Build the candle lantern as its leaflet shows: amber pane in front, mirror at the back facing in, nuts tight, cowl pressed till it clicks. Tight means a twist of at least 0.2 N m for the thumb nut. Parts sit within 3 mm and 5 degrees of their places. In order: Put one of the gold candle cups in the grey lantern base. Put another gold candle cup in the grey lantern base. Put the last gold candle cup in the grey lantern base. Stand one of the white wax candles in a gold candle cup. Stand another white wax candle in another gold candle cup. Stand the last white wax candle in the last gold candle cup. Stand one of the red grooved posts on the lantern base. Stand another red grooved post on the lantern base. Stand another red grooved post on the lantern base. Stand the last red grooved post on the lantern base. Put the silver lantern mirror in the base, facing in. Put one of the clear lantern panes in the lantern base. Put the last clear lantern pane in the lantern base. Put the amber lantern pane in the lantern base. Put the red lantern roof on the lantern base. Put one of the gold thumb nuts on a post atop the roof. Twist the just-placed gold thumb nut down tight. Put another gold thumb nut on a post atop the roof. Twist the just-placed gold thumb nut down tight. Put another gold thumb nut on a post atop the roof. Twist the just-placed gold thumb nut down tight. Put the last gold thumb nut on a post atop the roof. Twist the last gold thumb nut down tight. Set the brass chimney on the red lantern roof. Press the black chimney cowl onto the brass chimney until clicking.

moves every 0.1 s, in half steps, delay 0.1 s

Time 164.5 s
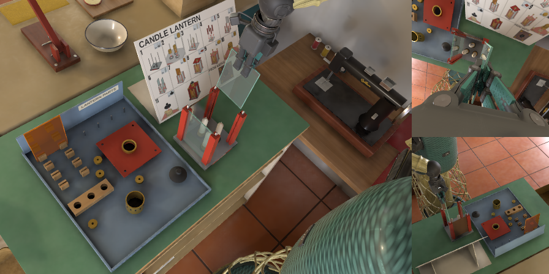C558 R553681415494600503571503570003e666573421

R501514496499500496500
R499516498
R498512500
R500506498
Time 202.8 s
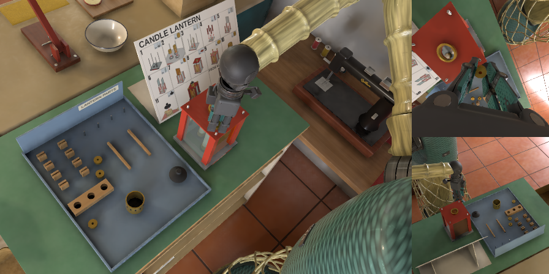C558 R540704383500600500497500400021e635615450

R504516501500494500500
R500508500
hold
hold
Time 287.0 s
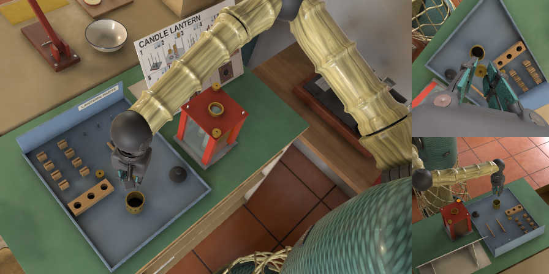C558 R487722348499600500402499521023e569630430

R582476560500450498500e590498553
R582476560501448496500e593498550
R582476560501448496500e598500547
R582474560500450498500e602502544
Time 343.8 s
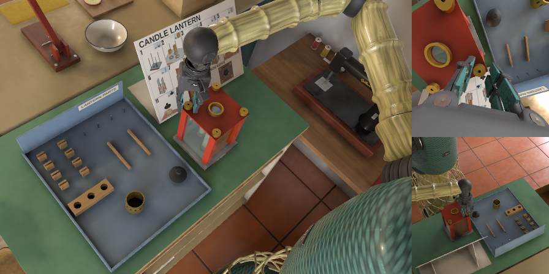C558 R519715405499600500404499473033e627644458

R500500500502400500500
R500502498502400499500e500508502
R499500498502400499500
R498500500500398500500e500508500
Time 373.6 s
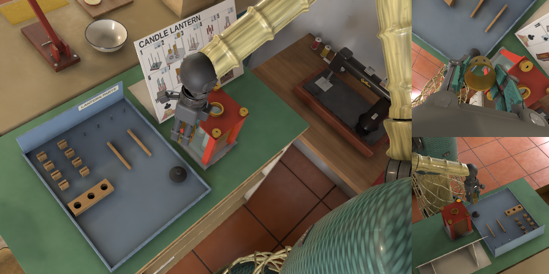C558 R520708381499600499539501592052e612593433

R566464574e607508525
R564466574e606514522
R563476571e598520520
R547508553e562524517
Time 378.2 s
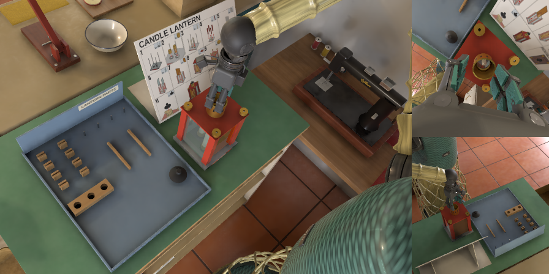C558 R539699402500600500540500592053e643595440

R444526418e401480475
R444536418498500501494e399490477
R451548424e401498477
R457562432500498502500e400508479
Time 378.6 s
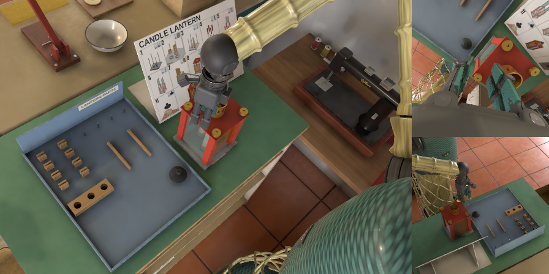C558 R528702385501600500540499592039e623590434

R464578446500498502497e407522485
R472592462e418530490
R485600478e429538497
R494602490e438544501
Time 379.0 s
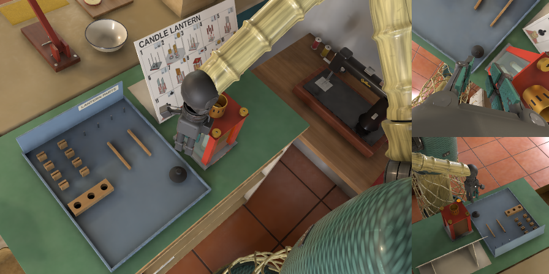C558 R520719372501600500539499592036e602594430

R499598498e448546503
R500592500e454544503
R502568500e467534502
R502538500
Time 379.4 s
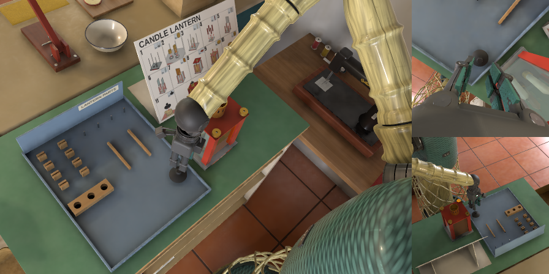C558 R519740371501600500539500592036e589604430

R502518500
hold
hold
R500500500
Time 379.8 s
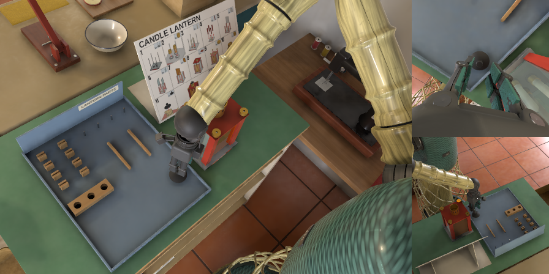C558 R519746371500600500539500592036e586606430

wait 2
R499520498
R499540496
R499548496e473530502
R499542498498498500500
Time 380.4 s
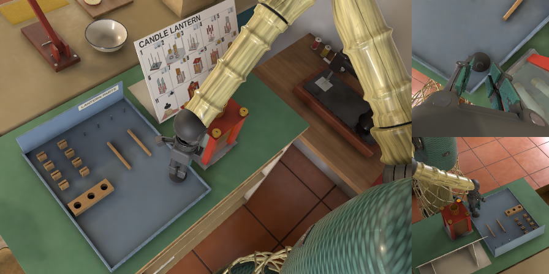C558 R519750371500600500539500592036e583608429

R500530500
R502516500500500500500
hold
R499500498
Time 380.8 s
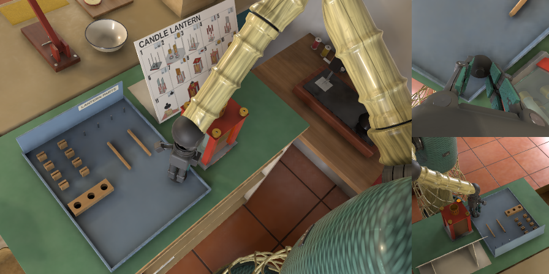C558 R519757371501600499538501592036e580613430

R500500500500500500471
R500500500
hold
hold
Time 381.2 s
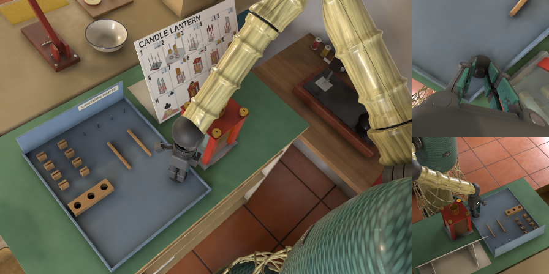C558 R519757371501600499538501592017e580613430

R500496500
R500480500
R500464498
R500460498e520478501
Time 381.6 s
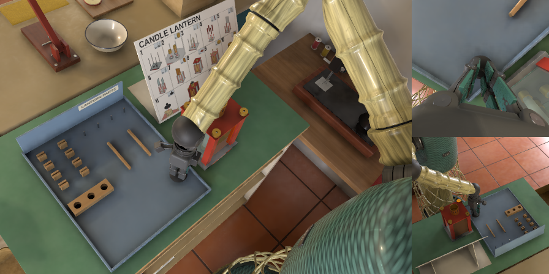C558 R519756371501600499538501592013e580612430

R500464498e520484503
R500480500
R500494500
hold
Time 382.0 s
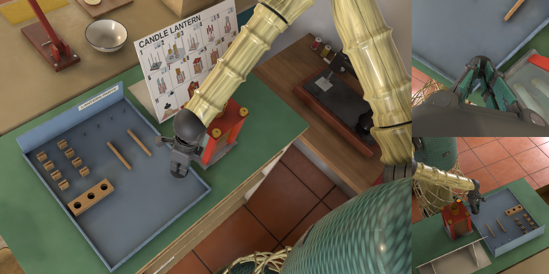C558 R519749371501600499538501592013e584608430

hold
R500474498
R500446500e527470498
R500422498e541462500
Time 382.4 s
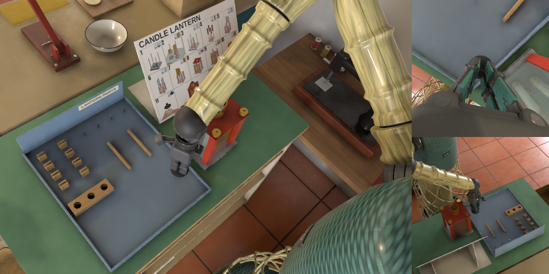C558 R519745371501600499538501592013e585607430

R500410498e549458500
R500404500e552456498
R500402500e552458497
R503404503e554462497
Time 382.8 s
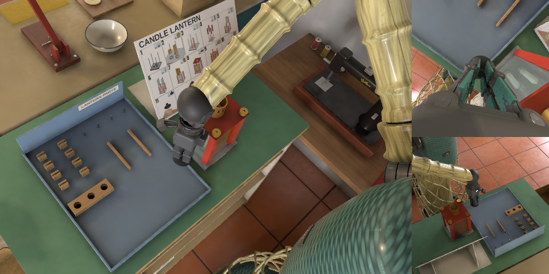C558 R519725371500600499538501592013e596597430

R510406511e560466500
R517410525e570472507
R525418539e580480512
R534432554500502498500e586492517
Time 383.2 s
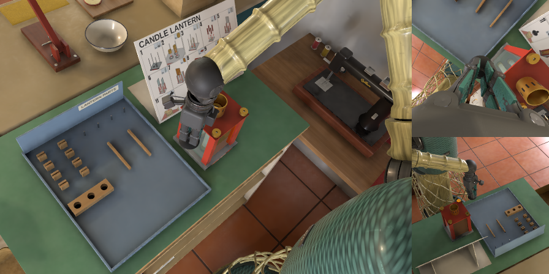C558 R522704375500600499538501592013e610590430

R544444564e591500523
R550460574502502500500e595508524
R551474577e591516523
R553480579502502499500e587522522
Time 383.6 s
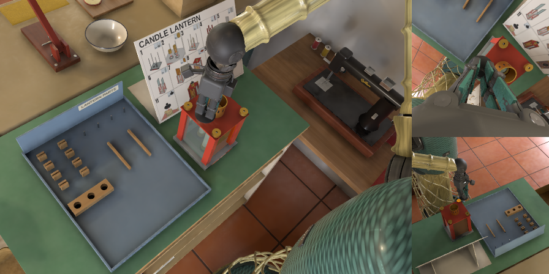C558 R532693389500600499540501592013e631589435

R549484576e582524518
R536506556502502499500e554522515
R521526532e522520512
R509526515
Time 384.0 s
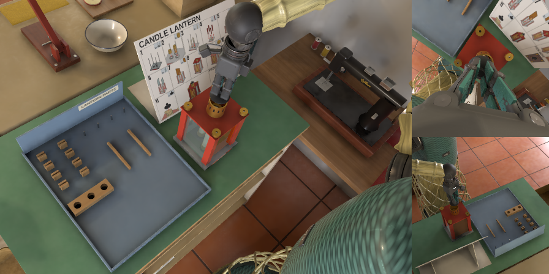C558 R541692404500600500541500591013e648595440

R501516504
hold
hold
hold
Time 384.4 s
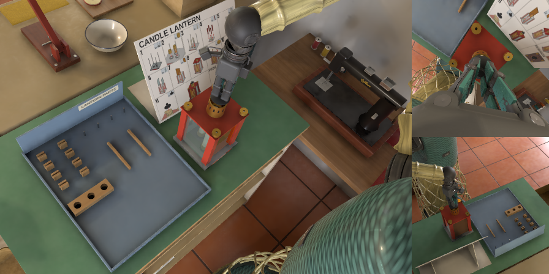C558 R541696405500600501541499591013e648596441

hold
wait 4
R498502500
R498506500498502500500
R498510500
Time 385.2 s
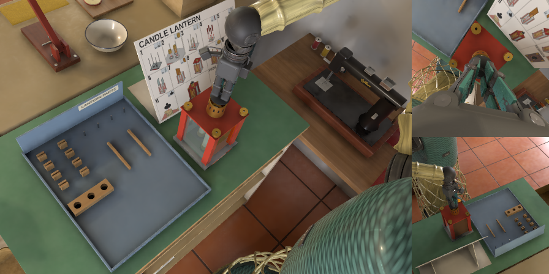C558 R541696405500600501541499591013e648597441

R498512500498500500500
R500510500
R500508500
R500510498
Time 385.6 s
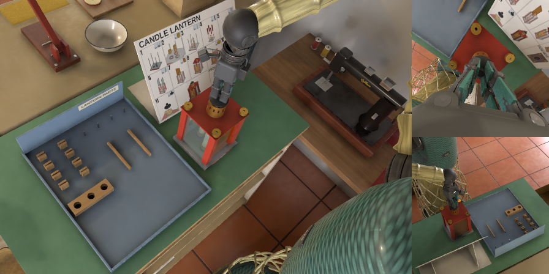C558 R541698405501600499541500591013e647597442

R500510498
R500508500
hold
R500500498
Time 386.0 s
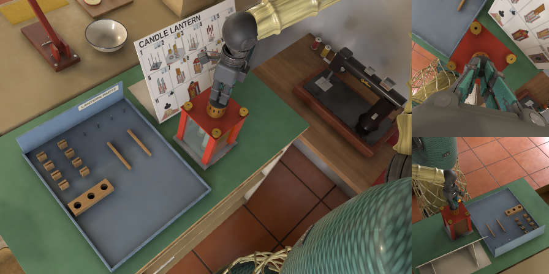C558 R541700405501600499541500591013e647598442

hold
R498500500
hold
hold
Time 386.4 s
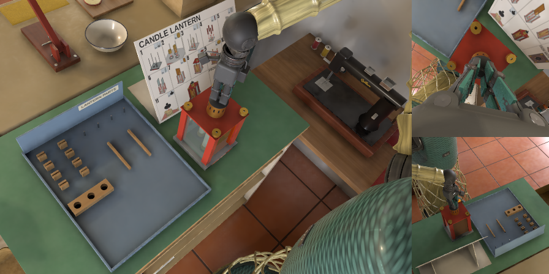C558 R541700405501600499541500591013e647598442

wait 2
R500502500
R500506500
R500510500
R500514500
R498516500
R500520500
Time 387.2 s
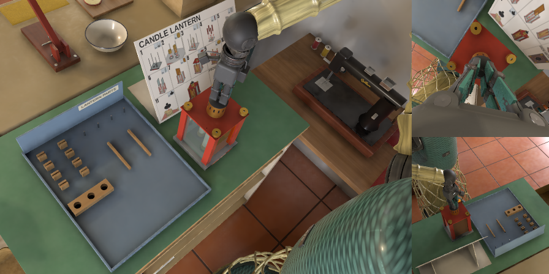C558 R541700405501600499541500591013e646598442

R498522500
R498524500
R498500500
hold
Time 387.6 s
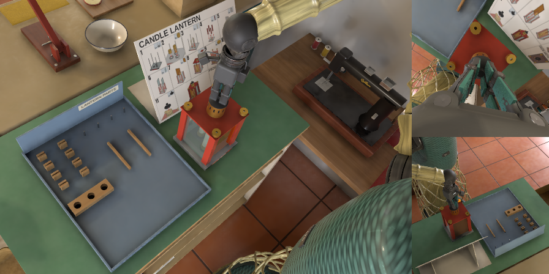C558 R541701405501600500541500591013e646597441

hold
hold
hold
hold
